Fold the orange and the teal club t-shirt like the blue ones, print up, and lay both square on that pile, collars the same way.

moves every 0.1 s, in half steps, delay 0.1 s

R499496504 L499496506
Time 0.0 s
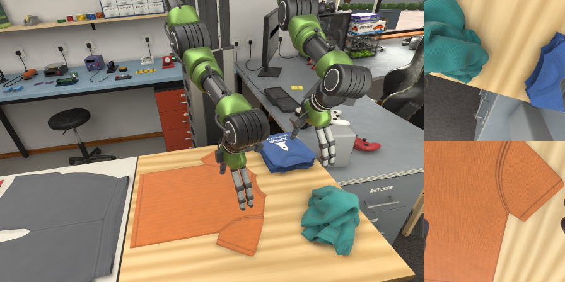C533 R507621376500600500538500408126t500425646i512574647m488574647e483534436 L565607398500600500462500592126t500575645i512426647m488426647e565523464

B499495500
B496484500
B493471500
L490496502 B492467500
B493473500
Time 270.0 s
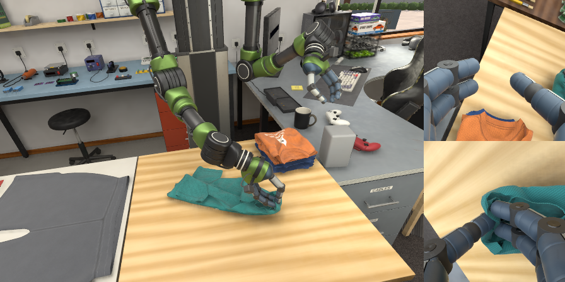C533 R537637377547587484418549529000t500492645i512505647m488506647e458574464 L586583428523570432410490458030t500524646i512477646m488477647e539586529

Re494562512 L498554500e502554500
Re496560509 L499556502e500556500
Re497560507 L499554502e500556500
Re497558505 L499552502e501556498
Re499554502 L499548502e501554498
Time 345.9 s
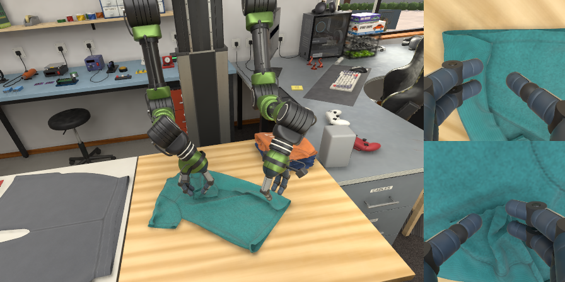C533 R478641396500600499401500516023t500479645i512519646m488519646e441607481 L537635381499600499429499430022t500520646i512481647m488480646e547600479

R460458477499526496500 L462492453496494501500
R458458479499526496500 L465496455498494500500
R459462483499526496500 L468496458498496500500
R471472488 L477496472498496500500
hold
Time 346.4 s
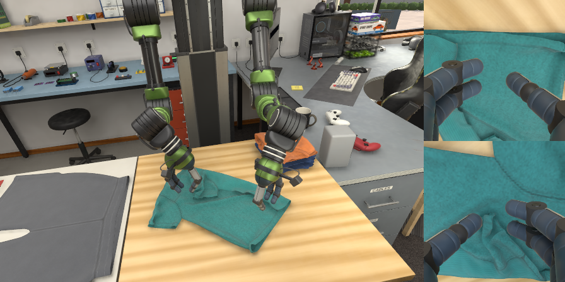C533 R469633391503600499406503533023t500479645i512519646m488519646e440606479 L530634371498600498432497427022t500520646i512481647m488480646e544595471

R494492499500504500500
hold
R500498502
hold
R502500508
R500500518500498502500
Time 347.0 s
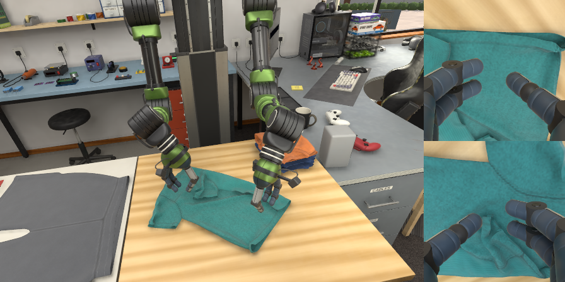C533 R468632390503600499407503536023t500479645i512519646m488519646e439606478 L529634370498600497433497426022t500520646i512481647m488480646e544594470

R501500533500496502500
R505502546500492502500 L500498502
R509506557500490502500
R513510565501490504500
R518514568501490504500
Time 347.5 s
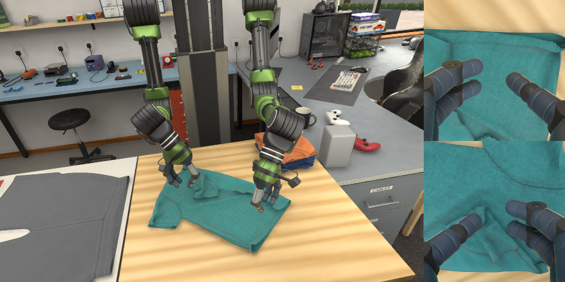C533 R469632396502600499406502533023t500479645i512519646m488519646e439607483 L529634370498600497433497426022t500520646i512481647m488480646e544594470

R520518569501490504500
R526520568500488502500
R529524565500488502500
R535528562500488500500
R540534558500488500500
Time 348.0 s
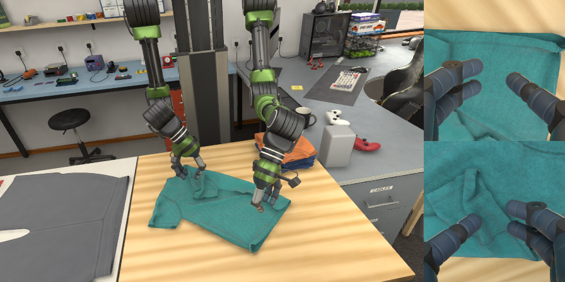C533 R473636410500600499403500526023t500479645i512519646m488519646e438609494 L529634370498600497433497426022t500520646i512481647m488480646e544594470

R538540549500490500500
R529546534
R515552521
R507552511
R502544510
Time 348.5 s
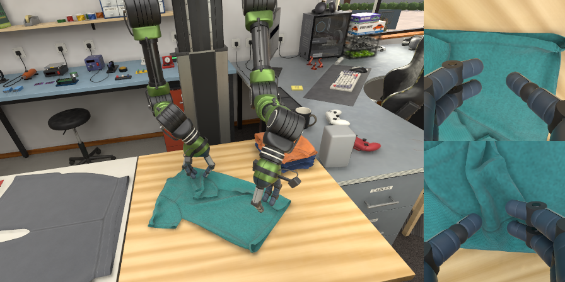C533 R480645419499600499402499520023t500479645i512519646m488519646e437610502 L529634370498600497433497426022t500520646i512481647m488480646e544594470

R501526512
R502510516
R501500520
R501498522
R502500526
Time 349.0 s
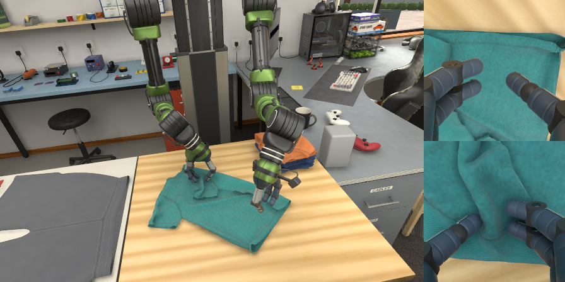C533 R480650421499600499402500520023t500479645i512519646m488519646e436610505 L529634370498600497433497426022t500520646i512481647m488480646e544594470

R502500526
R502500526
R502500526
R502500526
R503498524
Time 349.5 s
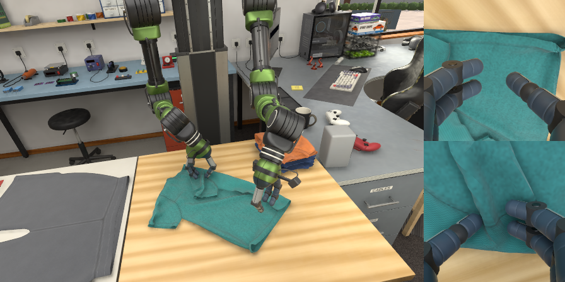C533 R480651426499600499402500520023t500479645i512519646m488519646e434610510 L529634370498600497433497426022t500520646i512481647m488480646e544594470

R503498520
R502500516
hold
hold
hold
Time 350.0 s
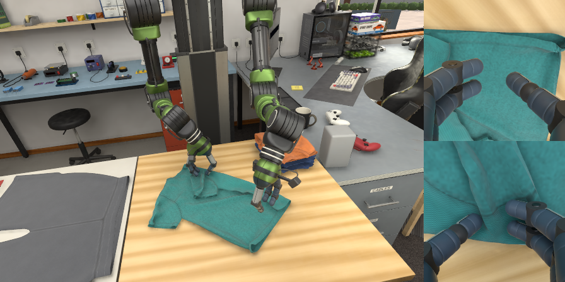C533 R481651429499600499402499520023t500479645i512519646m488519646e433610513 L529634370498600497433497426022t500520646i512481647m488480646e544594470

R500498502
hold
Rt500504500i500496500m500496500
Rm500495500
Rt500504500i500496500
Rt500504500i500495500m500495500
Rt500504500m500495500
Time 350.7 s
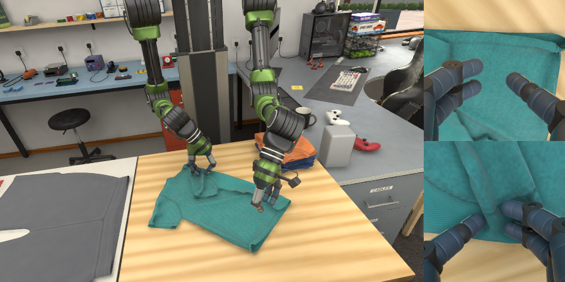C533 R481651429499600499402500520015t500483645i512515646m488515646e433610513 L529634370498600497433497426022t500520646i512481647m488480646e544594470

Rt500504500i500495500m500495500
Rt500504500i500495500m500495500
Rt500504500i500495500m500495500
Rt500505500i500495500m500495500
Rt500505500i500495500m500495500
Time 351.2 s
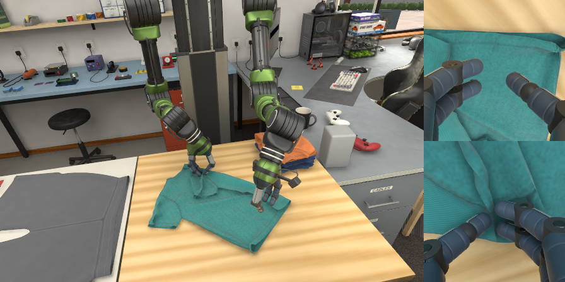C533 R481651429499600499402500520003t500489645i512508647m488508647e433610513 L529634370498600497433497426022t500520646i512481647m488480646e544594470

Rt500505500i500495500m500495500
Rt500505500i500495500m500494500
Rt500506499i500494499m500494499
Rt500504498i500497498m500496498
Rt500508496i500493497m500493496
Rt500511495i500491496m500490496
Rt500512495i500490496m500490496
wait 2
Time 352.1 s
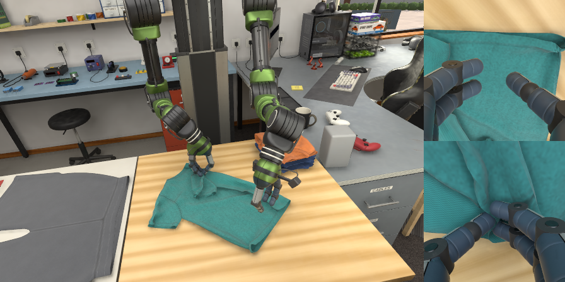C533 R481650429499600499402500520000t500492646i512504647m488504648e433610513 L529634370498600497433497426022t500520646i512481647m488480646e544594470

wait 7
R501492504
R501486504
R501480506
R502476508
R503478512
R504480516
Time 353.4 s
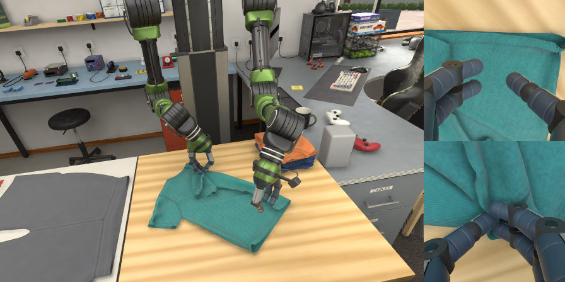C533 R481647430499600499402500520000t500492646i512504647m488504648e433610513 L529634370498600497433497426022t500520646i512481647m488480646e544594470

R507484521
R508486525
R509490529
R509494531
R511500528
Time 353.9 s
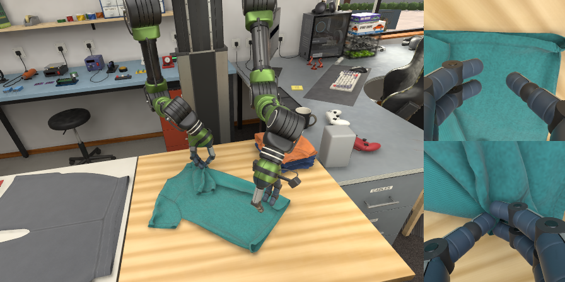C533 R482645434499600499402499520000t500492646i512504647m488504648e432610515 L529634370498600497433497426022t500520646i512481647m488480646e544594470

R510502524
R509506522
R506508519
hold
hold
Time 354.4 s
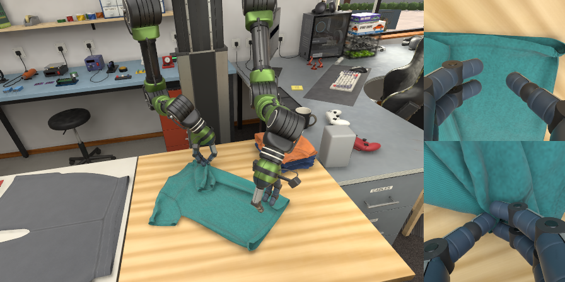C533 R484646439499600499402499520000t500492646i512504647m488504648e429609518 L529634370498600497433497426022t500520646i512481647m488480646e544594470

hold
R500500502
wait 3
R500506500
R500512500
R500518498
R500518500
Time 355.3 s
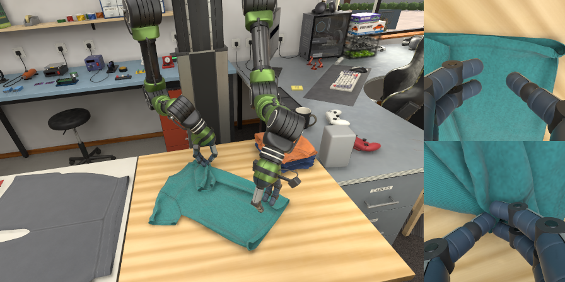C533 R484647439499600499402500520000t500492646i512504647m488504648e429609518 L529634370498600497433497426022t500520646i512481647m488480646e544594470

R500514500
hold
hold
hold
hold
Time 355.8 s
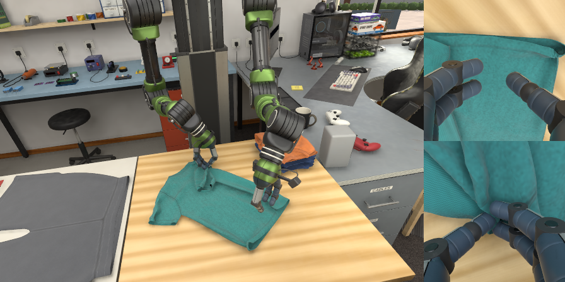C533 R484649439499600499402500520000t500492646i512504647m488504648e429609519 L529634370498600497433497426022t500520646i512481647m488480646e544594470

Rt500509496i500494497m500493497 L498498500t500503500i500497500m500498500
Rt500498498i500504498m500504498 L498498499
Rt500486499i500516499m500516499 L495498495m500498500
Rt500482500i500519500m500519500 L494500493
Rt500484500i500517500m500518500 L492500492
Rt500492500i500510500m500510500 L492500492499498502500
L490498492
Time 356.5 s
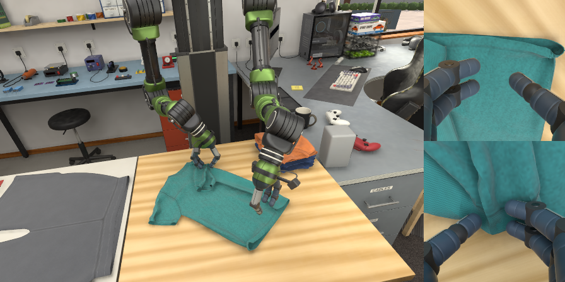C533 R484649439499600499402500520027t500477646i512521647m488521647e429609519 L528634369498600497433497426028t500523646i512478647m488478647e543593469

R500496502 L489498490
R500486502 L488498491
R499474502 L489498488500498500500
R498462500 L489500486
R498456499500498500500 L489500486
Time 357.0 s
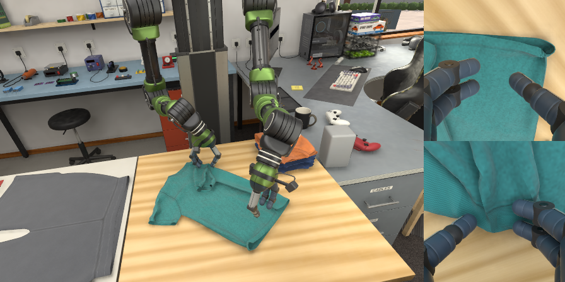C533 R484648439499600499402500520034t500474645i512525646m488525647e429609518 L526634367497600497433496426028t500523646i512478647m488478647e542592467

R494448493498496500500 L487500487498498500500
R487444487496494501500 L487500487
R479442478492492502500 L485500487498496500500
R470446470490492502500 L484500485
R465458463490490502500 L485502487
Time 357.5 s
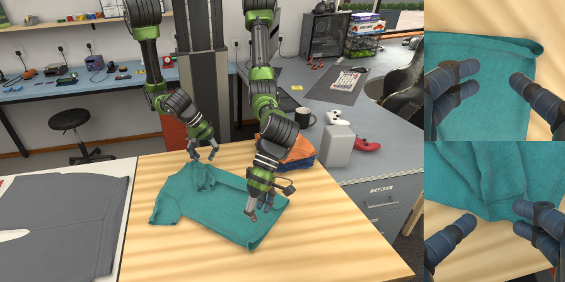C533 R483638437499600497401500517034t500474645i512525646m488525647e431610516 L523634363497600496435495425028t500523646i512478647m488478647e541590465

R461470456490490500500 L484500485
R455482447488488501500 L486500485498498500500
R449488438488488501500 L486500485
R442492425486488503500 L487502487500496500500
R436494418486488503500 L487502487
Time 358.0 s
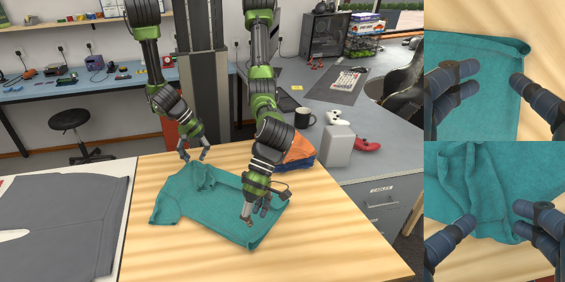C533 R474632427499599490400500510034t500474645i512525646m488525647e434610511 L520635360497600496436495424028t500523646i512478647m488478647e540588462

R432496411486488503500 L487504487
R432496409488486501500 L487504489500498500500
R434496411490486500500 L487506489
R439496414492486500500 L487506489498498500500
R445498420494486501500 L488508491
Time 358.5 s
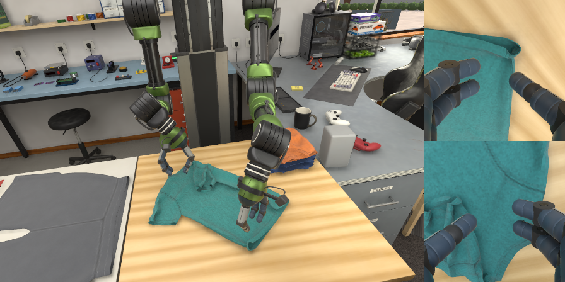C533 R461631409500598481400500500034t500474645i512525646m488525647e436610499 L517636357497600496437495422028t500523646i512478647m488478647e538585459

R448500428498486500500 L488508491498498500500
R454504435498484500500 L490508492500498500500
R459510438500484500500 L490508492
R462514443500484502500 L492508492500498500500
R465518445502484501500 L492508494
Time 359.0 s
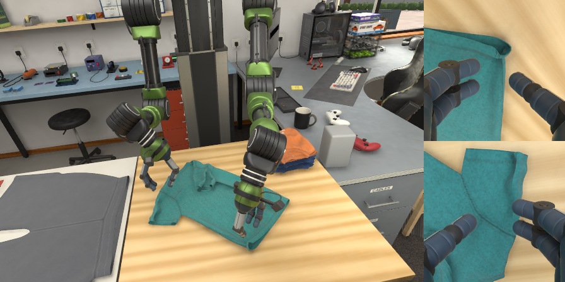C533 R450632393502598479401500490034t500474645i512525646m488525647e435608484 L515638355497600496438495422028t500523646i512478647m488478647e537583457

R467520448502484501500 L493506496
R470522451502484501500 L493506496
R473522455502486501500 L493504497500498500500
R476520460502486501500 L496504499
R483514473 L498500500
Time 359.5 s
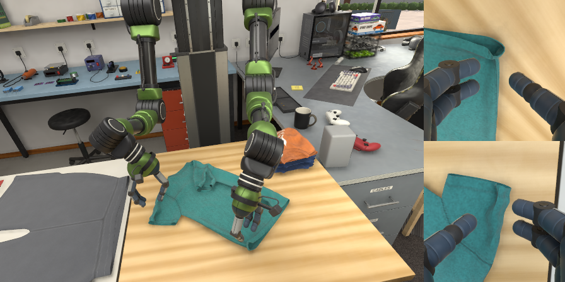C533 R444636382504598482402500479034t500474645i512525646m488525647e432604472 L513640353497600496439495421028t500523646i512478647m488478647e536581455

hold
hold
hold
hold
hold
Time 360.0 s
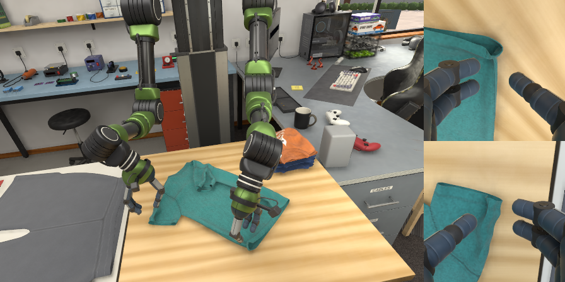C533 R441638378504598482403500475034t500474645i512525646m488525647e431602468 L513640353497600496439495421028t500523646i512478647m488478647e536581455

hold
hold
R503498503 L502498501
hold
hold
R502498501
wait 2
R503504503502498500500t500501500i500499500m500499500 L503502503
R505508505504498501500t500506498i500496499m500495499 L504508501502500500500
R506518507504496501500t500502500i500499500m500498500 L506516501
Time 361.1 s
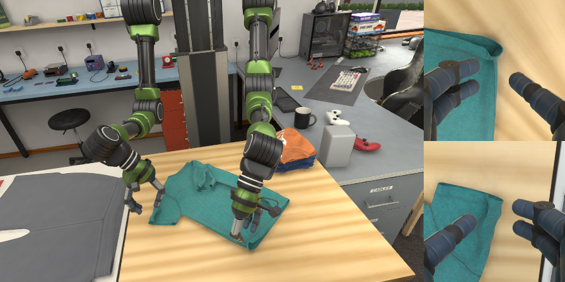C533 R442638378504598483403500475034t500474645i512525646m488525647e431602468 L513640352497600496439495421028t500523646i512478647m488478647e536581455

R508524508504496501500t500507498i500495499m500494499 L506522501503500497500
R506532509502496501500t500500501i500499500m500499500 L504530501503500497500
R506538507502496501500t500498501i500500501m500501500 L504534501
R503542505 L502538501
R503544503 L503538503
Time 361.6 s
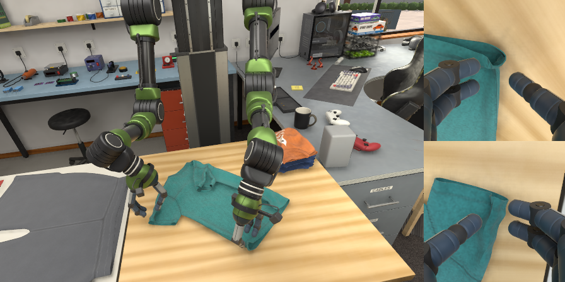C533 R443644380504599486404500472026t500478645i512522646m488521646e432602468 L514645352499600498439498421028t500523646i512478647m488478647e536578453

R501540504 L503534503
R500534502 L501528504
R500520502 L501516504500500500500
R500510502500500500500
hold
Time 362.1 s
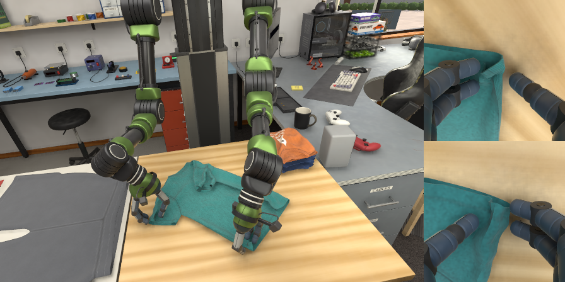C533 R443652380504599486404500471030t500476645i512523647m488523646e432602469 L514652352499600498439498421028t500523646i512478647m488478646e536576451

hold
L500500502
hold
Lm500499500
Rm500500501
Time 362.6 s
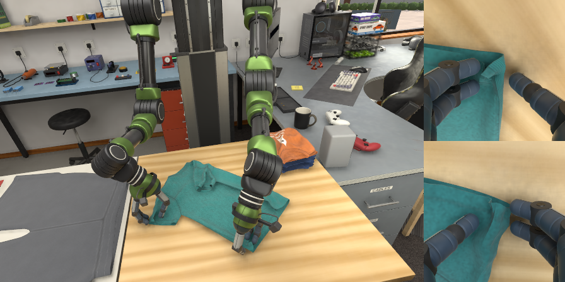C533 R443652380504599486404500471030t500476645i512523647m488523646e432602469 L514652352499600499439498421028t500523646i512478646m488478646e536576451

R502500501t500505500i500494500m500496501 L501500504t500494499i500505500m500504500
R505500503m500496500 L504500507500500500500
Rt500505500i500494500m500495500 L506500509t500494500
R507500504t500505500i500494500m500494500 L507500511t500496500i500505500m500504500
R507500503t500505500i500494500 L507500511502500500500t500496500i500504500m500504500
R507500504t500505500i500494500m500495500 L507500511t500495500i500504500m500504500
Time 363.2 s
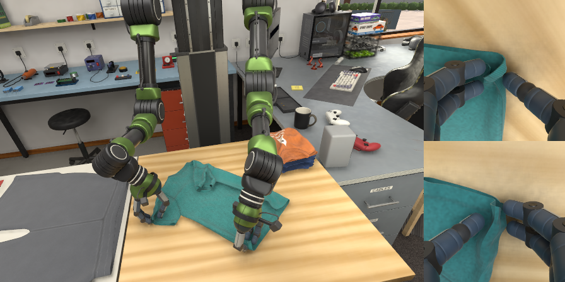C533 R444652380504599486404499471017t500483645i512516647m488518647e432602469 L514652353499600499439499421015t500516645i512484646m488484646e536577451

R507500504t500505500i500494500m500494500 L507500511t500495500i500504500m500504500
R507500504t500505500i500494500 L507500511t500495500i500504500
Rt500505500i500494500m500495500 L507500511500500498500t500495500i500504501m500503501
Rt500505500i500494500m500494500 Lt500495500i500503501m500503501
Rt500505500i500494500 Lt500495500i500503501m500503501
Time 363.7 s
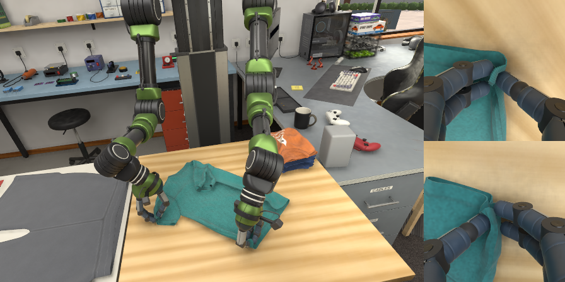C533 R445652380504599486404499471003t500490646i512507647m488512647e433603469 L516652354500600499439499421002t500509646i512491646m488489646e536579453

R502500501t500505500i500493499m500494500 Lt500495500i500504500m500504500
Rt500506500m500494500 Lt500494499i500505500m500505500
Rt500502499m500494499 Lt500498499i500506500m500506500
Ri500496498m500493499 Li500507499m500507499
Rt500506497i500494497m500497498 Lt500493497i500504498m500504498
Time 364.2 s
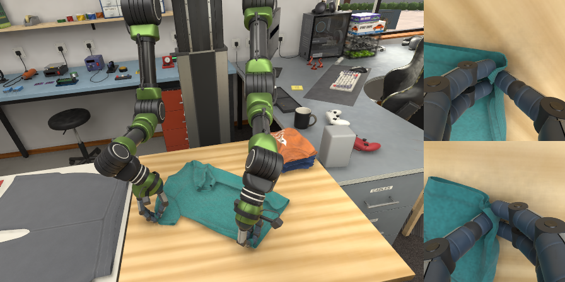C533 R445652380504599486404500471000t500491647i512505648m488506647e433603469 L516652355500600499439500421000t500509647i512493648m488492648e536579454

Rt500513495i500490496m500493497 Lt500486494i500507496m500507496
Rt500518492i500486494m500490495 L500502502t500481491i500511494m500511494
Rt500519491i500485493m500488494 Lt500481491i500513494m500513494
hold
Lm500512495
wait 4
R504492507496500501500
R507484513492500500500
R513474520488500501500 L501498504
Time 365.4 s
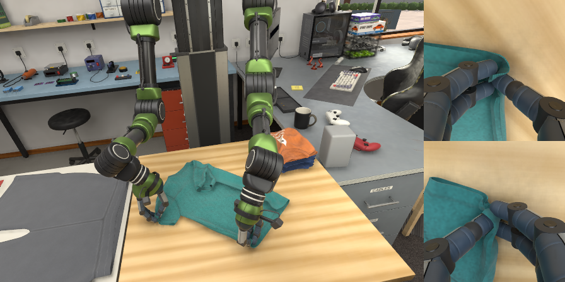C533 R445652380504599486404500471000t500493646i512504648m488506647e433603469 L516652355500600499439500421000t500506646i512494647m488493647e536579454

R516468523486500501500t500514493i500488494m500491496
R518464527484502504500t500510496i500491496m500494498 L501496504
R519462530484502504500 L503494503
R522460532484502504500 L503492505499500502500
R523458536484502504500 L503490505
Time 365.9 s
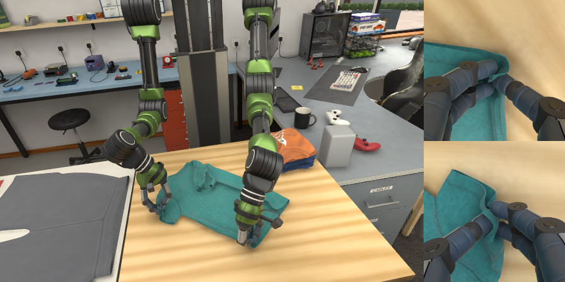C533 R448646385502597477404495472000t500493646i512504648m488506647e434606478 L516652355500600500439500421000t500506646i512494647m488493647e536580454

R525456537485502506500 L503488505
R526454541485504508500 L503484505499500502500
R528450543486504509500 L506480509497500503500
R531446546486506511500 L509474514
R534444550487506513500 L515470519497500503500
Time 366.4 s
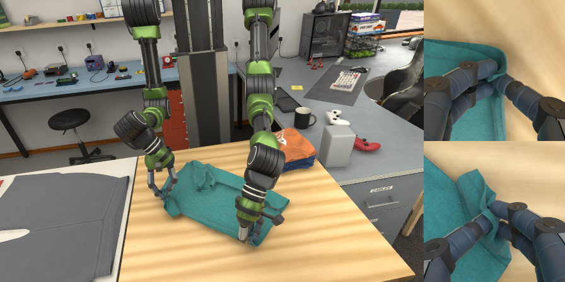C533 R452637392498594466404488475000t500493646i512504648m488506647e436609489 L516650356499600499439498421000t500506646i512494647m488493647e537582456

R537446553487506513500 L517466521497500503500
R537454553487506515500 L518470523495500503500
R535466552489506515500 L515476521495500503500
R525478537494506512500 L510486518
hold
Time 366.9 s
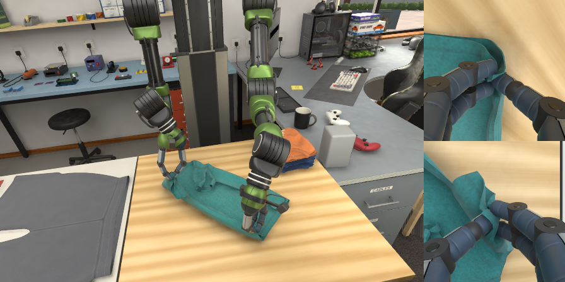C533 R459627402487590458405477481000t500493646i512504648m488506647e437610499 L519644359497600495439494421000t500506646i512494647m488493647e539588462

hold
R500500502500500500500
hold
hold
hold
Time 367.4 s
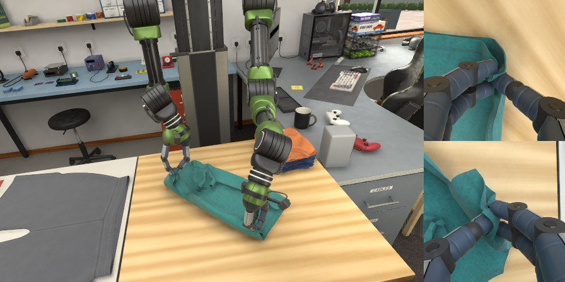C533 R461626404484589457405474482000t500493646i512504648m488506647e437610500 L520643360496600495439494421000t500506646i512494647m488493647e540589464

hold
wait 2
R512502518497502507500 L506498507497500503500
R524508533497502513500 L511500514493500506500
R534516550496502517500 L515502519490500509500
R537520553496502519500 L517502521488500509500
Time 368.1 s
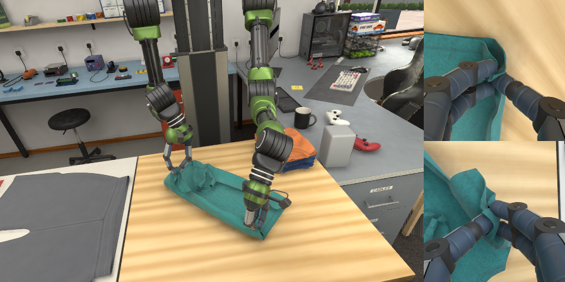C533 R463627407480588457406470483000t500493646i512504648m488506647e437610502 L521643361495600493439491421000t500506646i512494647m488493647e540590465

R537526553498502519500 L515502519486500509500
R536528549498502519500 L513504520488500509500
R533530546500500518500 L512506518488500509500
R530528542500500516500 L512504516488500509500
R528528541502500516500 L511504514488500509500
